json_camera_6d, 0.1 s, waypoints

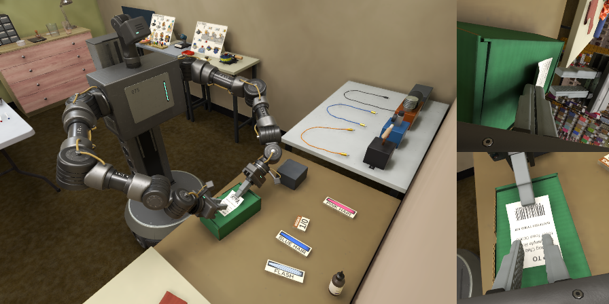R -26 193 991, 61 16 78, 65 45 -61, 24. L 40 165 1038, -65 75 -14, -40 -49 -77, 0. Base. Camera 867, -5 -78 -62
{"right": {"position": [-0.026, 0.193, 0.991], "rotation": [0.447, -0.879, -0.167, 0.655, 0.449, -0.608], "gripper": 0.024}, "left": {"position": [0.040, 0.165, 1.038], "rotation": [0.647, 0.446, -0.619, -0.404, -0.488, -0.774], "gripper": 0.000}, "base": [0.000, 0.000, 0.000]}

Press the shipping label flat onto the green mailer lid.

{"right": {"position": [-0.021, 0.208, 1.006], "rotation": [0.447, -0.879, -0.168, 0.652, 0.448, -0.612], "gripper": 0.024}, "left": {"position": [0.040, 0.165, 1.038], "rotation": [0.652, 0.444, -0.615, -0.402, -0.486, -0.776], "gripper": 0.014}, "base": [0.000, 0.000, 0.000]}
